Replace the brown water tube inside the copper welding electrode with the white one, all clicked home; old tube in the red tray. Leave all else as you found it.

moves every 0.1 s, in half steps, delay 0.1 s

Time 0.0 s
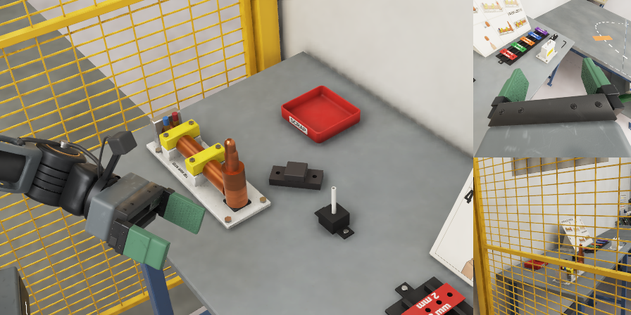C540 R467660408587524457466465413094e363601395

hold
B505500500
B517500500
B532500500
B545500500
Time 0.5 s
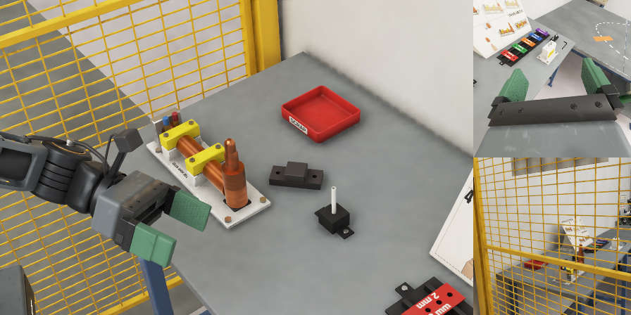C540 R473660410587524457466465413094e369601397

B554500500
B555500500
B551500499
B541500499
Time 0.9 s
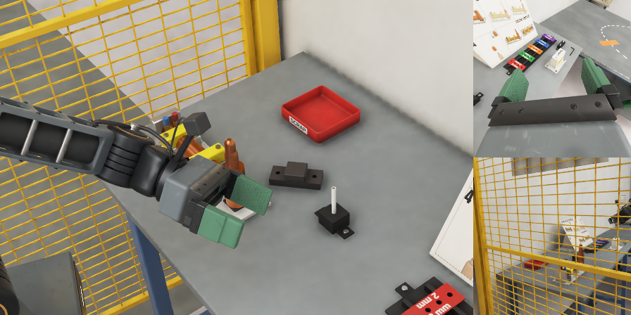C540 R495661416587524457466464413094e390601403

B525500500
hold
hold
hold
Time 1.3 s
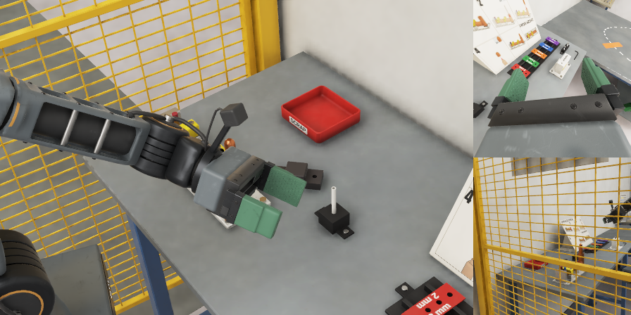C540 R501660418587524456466465413094e396601405

hold
R497502510500498503468
R492504524504494505500
R486510547506488509500
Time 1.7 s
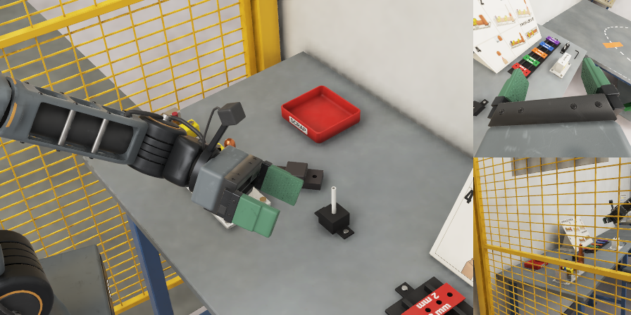C540 R500661420587526458468465412094e396601405

R479516569509482514500
R474520587511478518500
R473522599513474519500
R471524605515472521500
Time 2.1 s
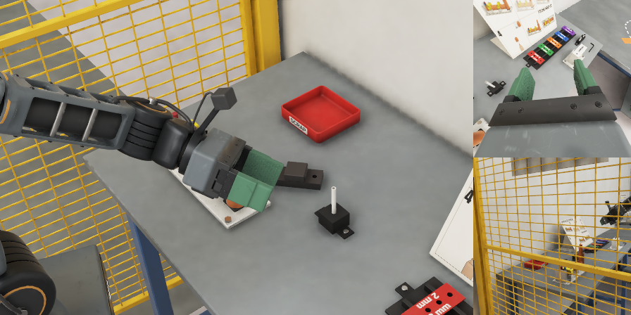C540 R495665437588538474486469406062e396601403

R469524604514472522500
R469522604514474522500
R468522605514474522500
R468522605515472521500
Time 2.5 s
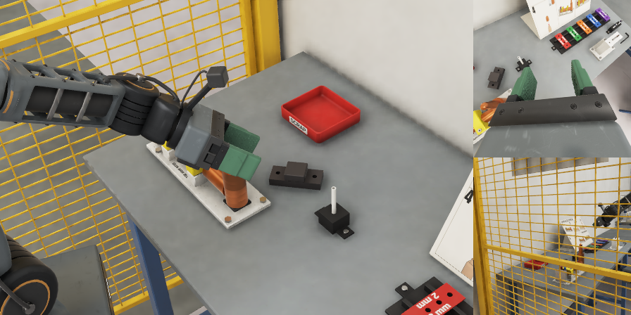C540 R489669456585552492505476403062e398601404

R467522602515472521500
R466522604514472522500
R466522604514474522500
R466524601515474521500
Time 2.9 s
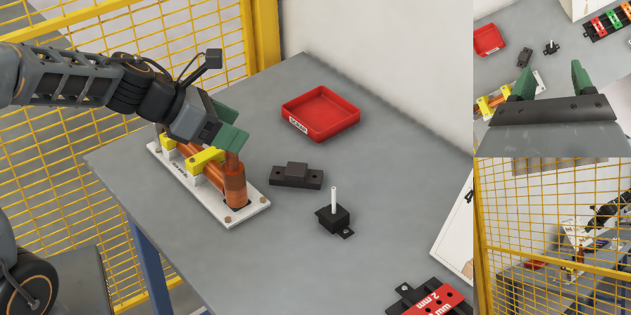C540 R481674480575565515529489405062e403600410

R470530592513476519500
R479542566509482514500
R488554541506488509500
R493548517
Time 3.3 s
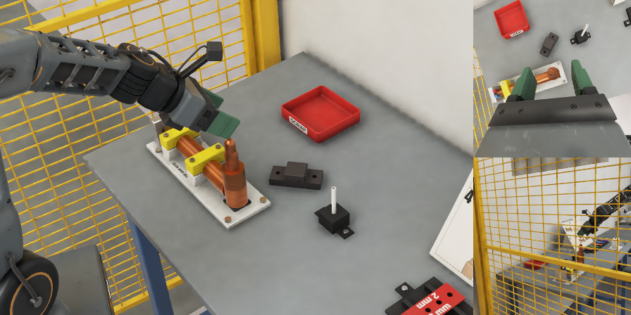C540 R476682495565570529541499409062e408601418

R496536505
hold
R500506500
hold
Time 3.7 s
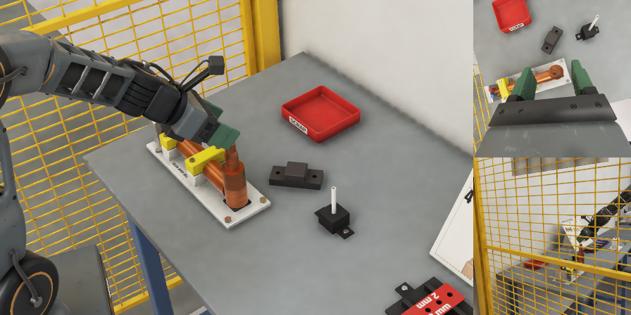C540 R476687495564571530542500409062e409602421

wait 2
R503510500500500500480
R506522502
R511538505
R514552508
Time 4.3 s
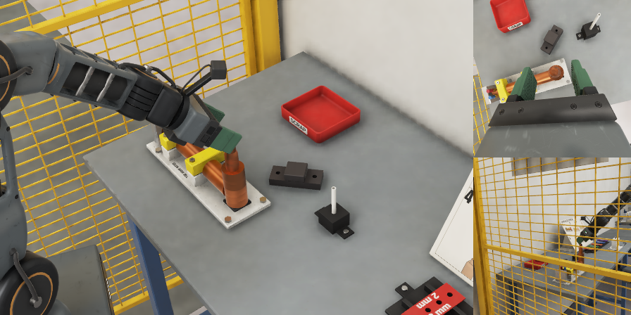C540 R477691496564571530542500409060e411603424

R514558508
R512556507
R512542504
R509528504
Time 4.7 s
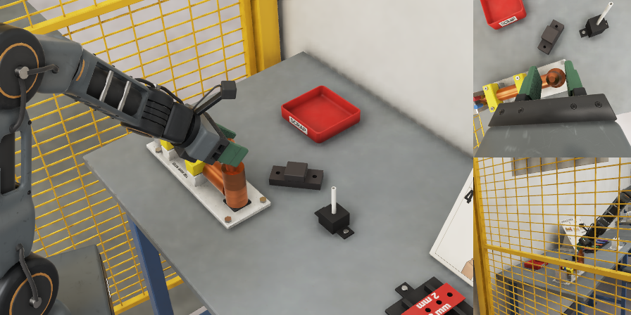C540 R480703497564571530542500409042e417606432

R506512502
hold
hold
R498500499500500500460
R500500500500500500460
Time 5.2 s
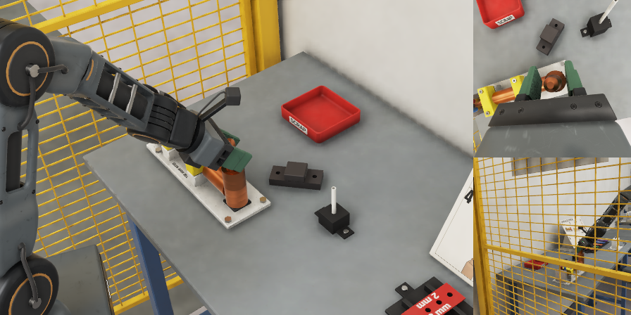C540 R481704498564571530542500409042e418606434

R500500500500500500460
hold
R500500500500500500463
hold
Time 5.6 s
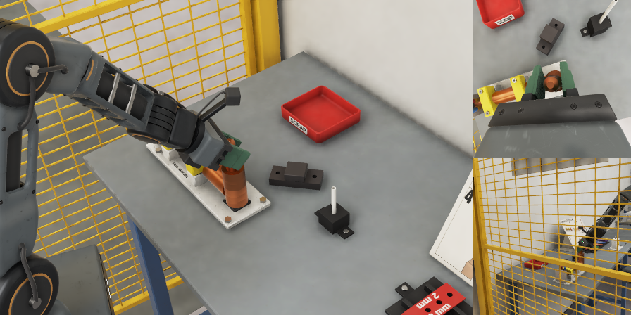C540 R481704497564571529542500409025e418606434

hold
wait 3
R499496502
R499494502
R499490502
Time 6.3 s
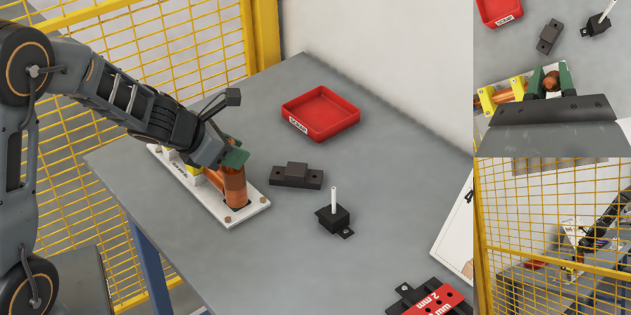C540 R481704497564571530542500409024e418606434

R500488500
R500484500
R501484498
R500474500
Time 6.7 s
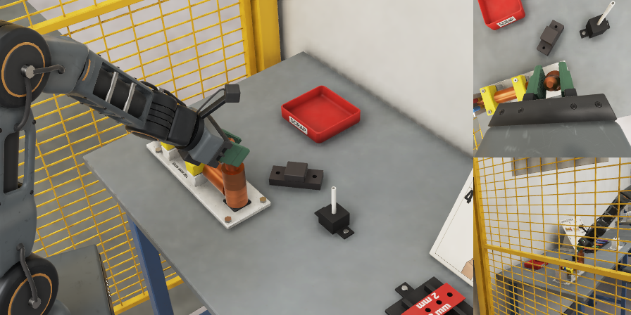C540 R481702497564571530542500409025e417606432

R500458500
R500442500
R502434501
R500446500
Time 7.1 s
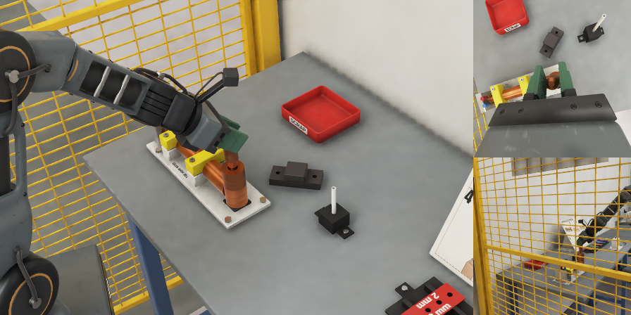C540 R481691497564571530542500409024e413603426

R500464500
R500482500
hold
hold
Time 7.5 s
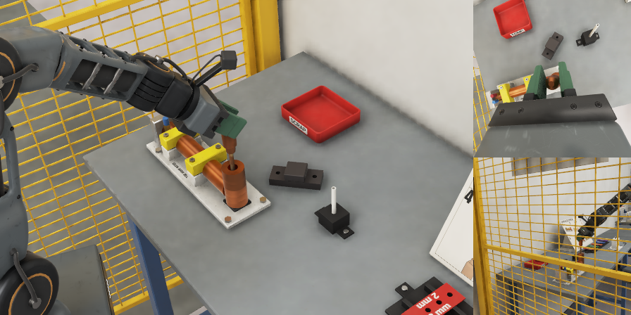C540 R481686497564571530542500409024e411602423

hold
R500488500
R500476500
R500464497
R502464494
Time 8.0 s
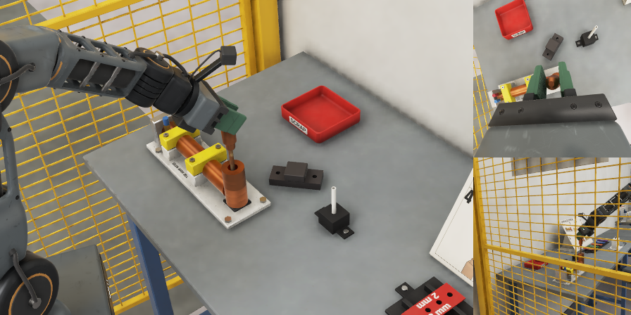C540 R481682497564571530542500409024e410602421

R505484486500504500500
R509512474500506500500
R513542458500510500500
R517560443500514500500
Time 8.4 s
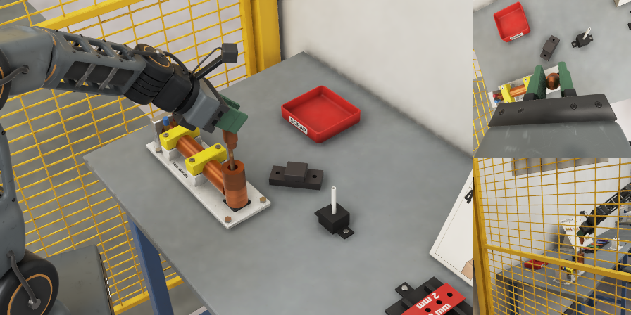C540 R483684492565571527538500408024e410602420

R517574433500516500500
R517578429500518500500
R520580428500518500500
R520580428500518500500
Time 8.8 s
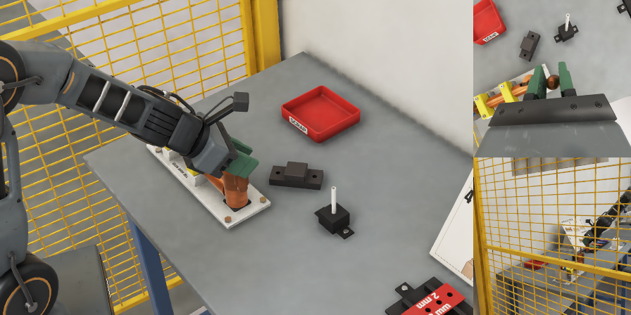C540 R487700478568571519527500404024e415603423

R516580440500514500500
R510578455500510500500
R506566475500506500500
R503552490
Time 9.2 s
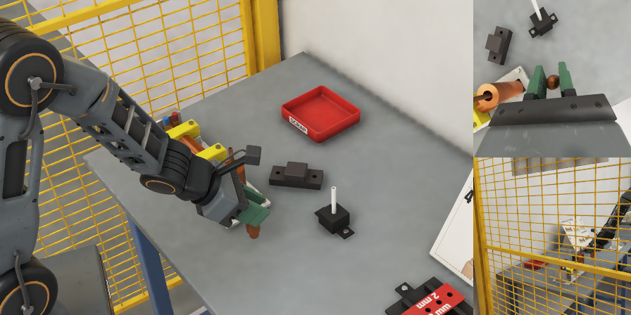C540 R490716468569571513519500402024e424607431

R498534499
R499520502
hold
hold
